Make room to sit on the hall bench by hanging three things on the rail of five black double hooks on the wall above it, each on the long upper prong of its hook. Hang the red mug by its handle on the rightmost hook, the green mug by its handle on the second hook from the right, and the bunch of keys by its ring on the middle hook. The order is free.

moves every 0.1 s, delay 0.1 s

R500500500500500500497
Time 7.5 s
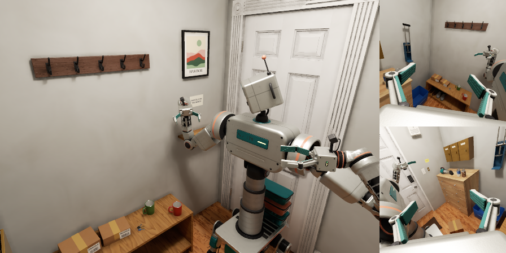C521 R499622591511524403401508491144e505690655 L591603441407509535535508593144e706662428

R496505499500501498500
R490512498500503495489
R479523495500505491500
R469534493500508487492
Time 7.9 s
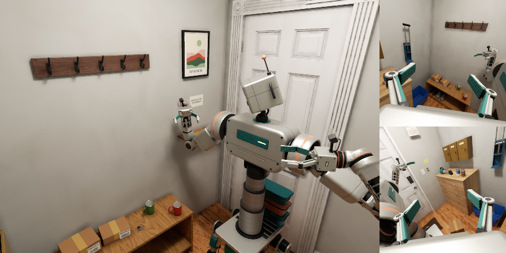C521 R498624590510523403401512492133e507691655 L591603441407509535535508593144e706662428

R461543491501510484500
R457549489502511482492
R456551488504511482500
R456553487507511482492e520511501
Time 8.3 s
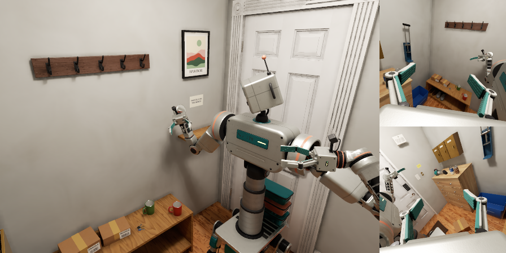C521 R485638587505522403405530502116e516699654 L591603441407509535535508593144e706662428

R455553487509510482500e513505503
R455554487511510482492e507500505
R455554487512510483500e502497506
R456555486513510485491
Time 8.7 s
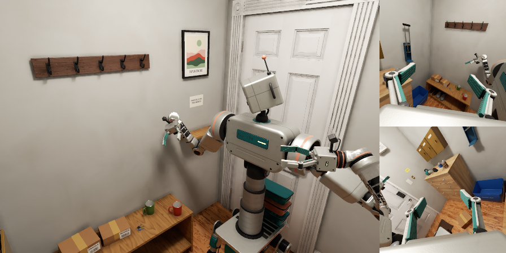C521 R470656583500531405414548516100e521702655 L591603441407509535535508593144e706662428

R457555486513509486500
R457555486514509488492
R458556486514509489500e486491501
R458556486515510490491e484492498
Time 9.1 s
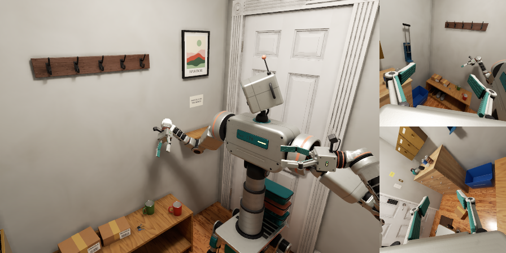C521 R456674578497545411425558531083e520700656 L591603441407509535535508593144e706662428

R459557487515510492500e482492495
R459556488516509493491e481492494
R460557489516509495500
R461558489516509496491
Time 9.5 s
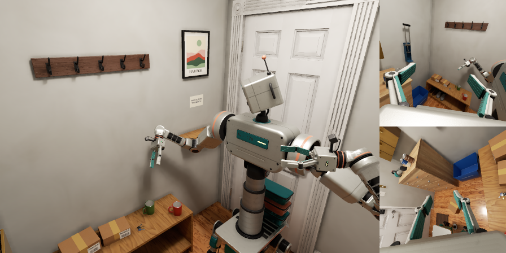C521 R442693574495559420435559548065e514697655 L591603441407509534535508593144e706662428

R462559490516509498500
R463560492517509499500e483498484
R464560494517509501497
R465561496517509502500
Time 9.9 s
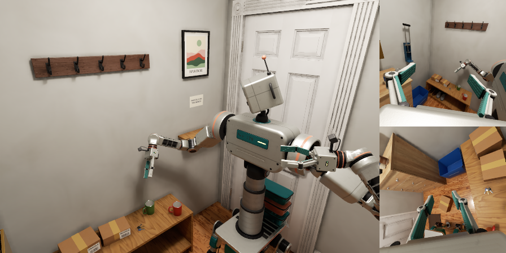C521 R430713570490573433442551564053e507695652 L591603441407509534535508593144e706662428

R467562497516508503500
R469563500515507504500e488497487
R471564503515507505500e489495491
R473564506514506507500e490495494
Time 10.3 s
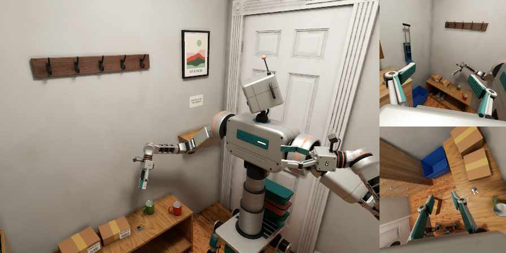C521 R420734569484584448447537576052e503695645 L591603441407509534535508593144e706662428

R476565510513506508500e495501492
R479565514511506509500e499504493
R483565518510505509500e505508493
R485564521508504510500
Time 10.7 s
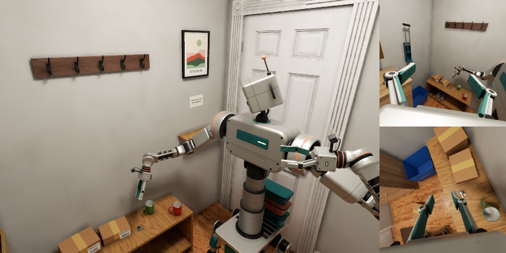C521 R412756573475589462449522584052e500694643 L591603441407509535535508593144e706662428

R489562524508502510500
R493559527509499511500
R496549526509498510500
R498537521508497508500
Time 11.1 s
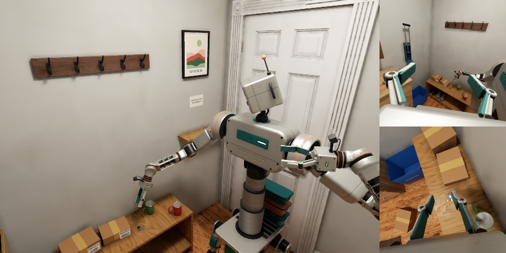C521 R409777581465589470449508585052e504699640 L591603441407509535535508593144e706662428

R498523514
R499512507503499503500
hold
hold
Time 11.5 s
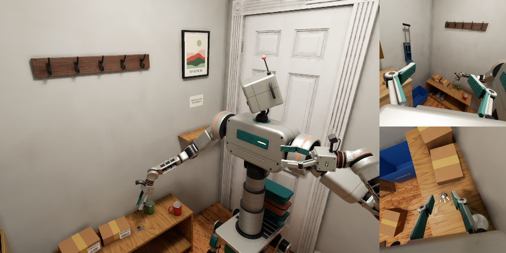C521 R409785585461588475446500584052e506701638 L591603441407509535535508593144e706662428

hold
hold
R500502500 L500502500
R500508500e495502505 L500508500e493514497
R500517500e491506508 L500517500e489526495
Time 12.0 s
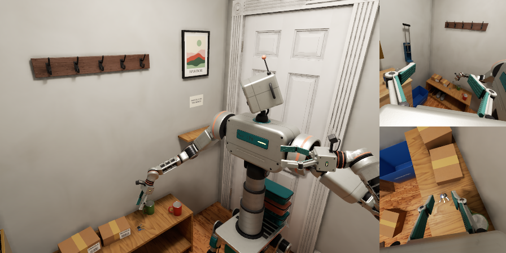C521 R409785585460588475446500584052e506702638 L591604441407509535535508593144e706662428

R500527501e489511509 L499526499e487537495
R501533501500500499500e490516506 L499532499e487541497
R501533501e491518505 L499533499e489540497
R502532501e493520505 L499532499e490538497
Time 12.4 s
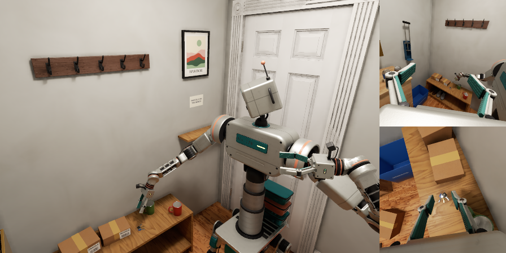C521 R409794585460588475447500585052e503705640 L591612441407509535535508593144e703673427

R501530501e494521506 L499529499501500499500e491534496
R501529501e494521506 L499528499e491532495
R500528501e493521506 L499528499e491533495
R501527500e493520506 L499528500e489534495
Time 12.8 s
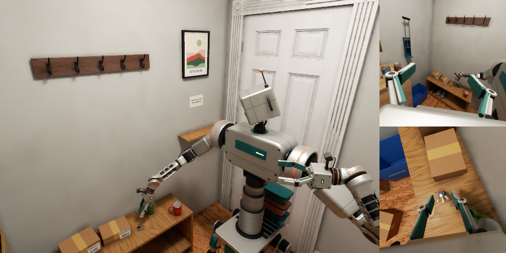C521 R409804586461589475447500585052e501712642 L591622441407509534535508593144e699685426

R500523500e492518507 L500524501e489532493
R499515499e491513509 L501516502499500501500e489525491
R498506498e493506507 L502507502e492515492
R498500498e495501504 L502501501
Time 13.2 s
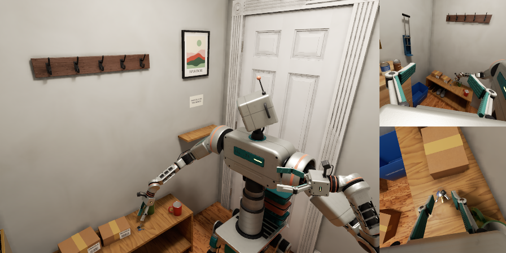C521 R409811586461589475447500585052e499718644 L591630441406509534535508593144e696695424

Re498499501
hold
R500502501500500500500
R500502500
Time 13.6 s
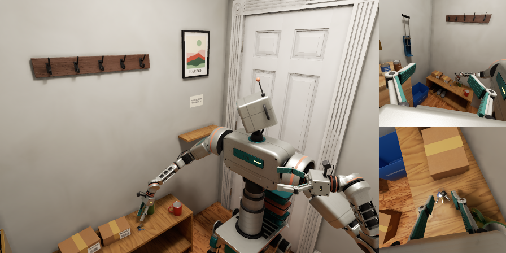C521 R409811585461588475447500585052e497718646 L592629441406509534535509593144e695697423

hold
R499507499
R497516497500501500500
R494526494500502500500
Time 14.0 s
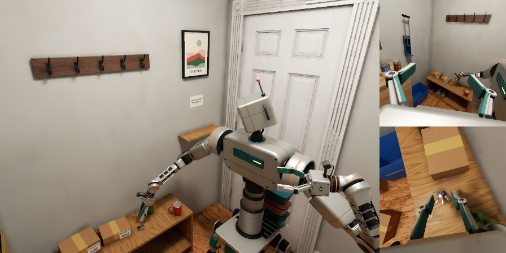C521 R408812585461588475447500585052e497718645 L592629441406509534535508593144e695697423

R492533493500502501500
R493533494
R495529495500501501500
R496524497
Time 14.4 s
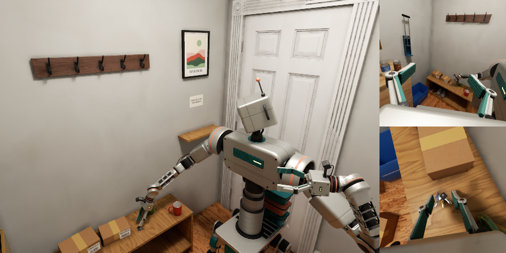C521 R406822583460588475448500585052e497724636 L591630441406509534535508593144e695697423

R497522498
R498520499
R499517499
R499512499
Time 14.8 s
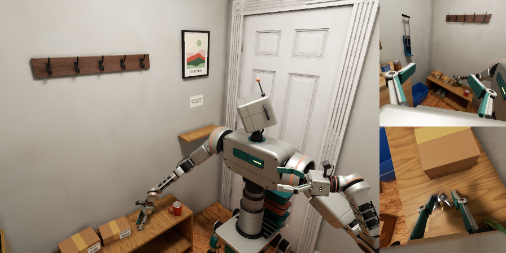C521 R405829582459588475448500586052e497727629 L592629441406509534535508593144e695697423

hold
R500503500
hold
hold
R501503500501501500481
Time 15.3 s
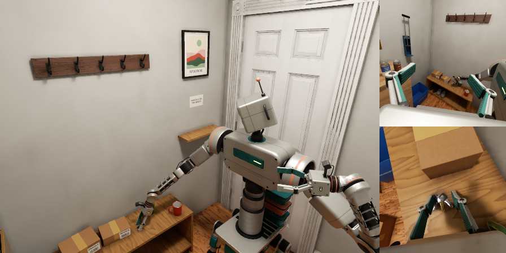C521 R405831582459588475449500586052e496728626 L592630441406509534535508593144e695697423

hold
hold
hold
R501503501
R501503501501500500497
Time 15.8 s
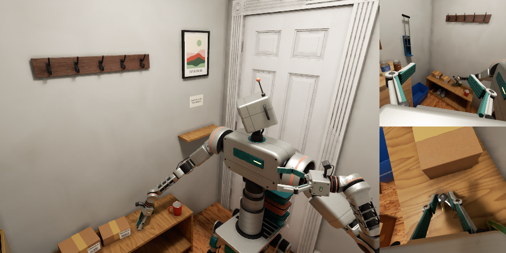C521 R405831582459588476449500586035e496728626 L592630441406509534535508593144e695697423

hold
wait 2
R500499500500499500500e498495497 L500496501e498497500
R499491499e497487497 L501489502e498492500
R498481498e496477496 L501480502499500501500e498483500
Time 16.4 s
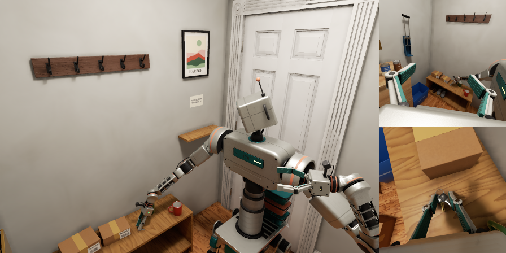C521 R405831582459588476449500586035e496727626 L592629441406509534535508593144e695697423

R497471498e496469499 L502473501e499475500
R499467500e496466503 L501469500e500469499
R500470501e498467502 L500470500e500469499
R501473502e499469500 L499473499e500471500
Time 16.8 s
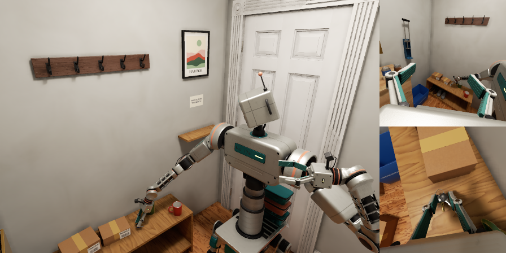C521 R404821581459588476449500586035e495719626 L592620442406508535535510593144e694690423

R502476501e499470497 L499475499e500474501
R502476501e499470497 L499476499501500499500e500474502
R502476501e499470497 L499475499e500473501
R502477502e499471496 L499476499e500475501
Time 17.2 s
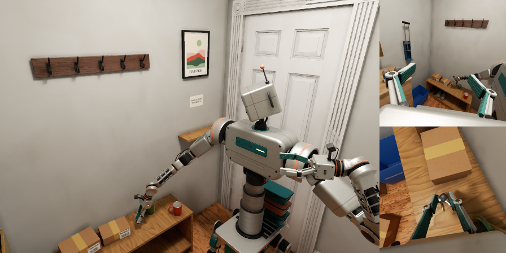C521 R404813582459588476449500586035e495708625 L592611441407508535535509593144e694680423

R502476502500500499500e498470497 L499476499e499475501
R502475501e497470498 L499475499e499475501
R501476501e497470497 L499476499e499476501
R500481501e497474492 L500481500e498482502
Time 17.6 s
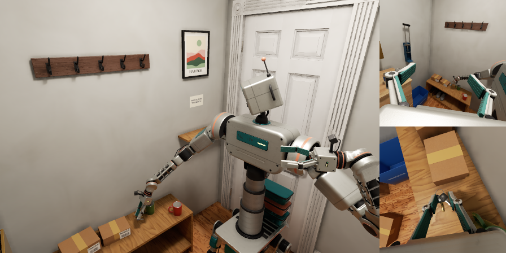C521 R405805582459588476449500586035e494698624 L592603441407509535535509593144e694671423

R500489500e498483493
Re498492496
hold
hold
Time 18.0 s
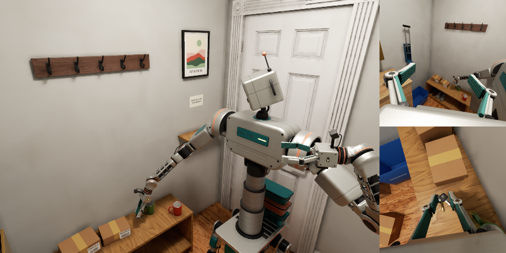C521 R405801582460588476449500586035e493692622 L592599441407509535535508593144e693667424

hold
hold
hold
R498490500
R495478500
